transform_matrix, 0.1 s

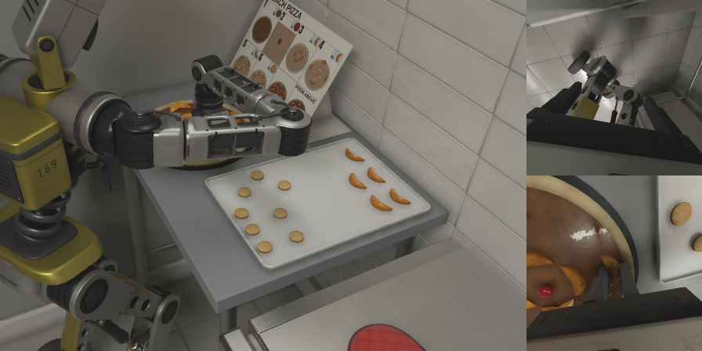R 346 -178 888, -6 -11 -99, -49 -86 12, 22. L 212 164 682, -6 -23 -97, 59 -79 16, 110. Base. Camera -603 -869 1722, 68 39 -62, 52 -85 4
right matrix: 0.868 -0.492 -0.058 0.346 -0.496 -0.862 -0.109 -0.178 0.003 0.123 -0.992 0.888; gripper: 0.022
left matrix: 0.807 0.588 -0.056 0.212 0.562 -0.793 -0.234 0.164 -0.181 0.157 -0.971 0.682; gripper: 0.110
base: 0.000 0.000 0.000

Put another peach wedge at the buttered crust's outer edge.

right matrix: 0.868 -0.494 -0.059 0.346 -0.497 -0.861 -0.109 -0.178 0.004 0.124 -0.992 0.888; gripper: 0.019
